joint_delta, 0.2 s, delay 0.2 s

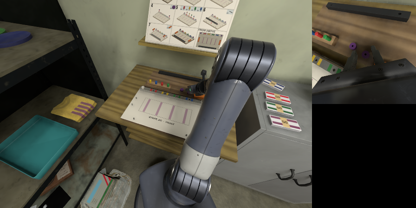R joints 40 32 99 69 29 84, 527 -259 53, 70 -1 -71, -1 -100 -1, 41. Torso joints 379. Base. Camera 15 131 601, 63 -18 -76, -28 -96 0

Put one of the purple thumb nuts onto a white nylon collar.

R499509499516498483499 B500500500
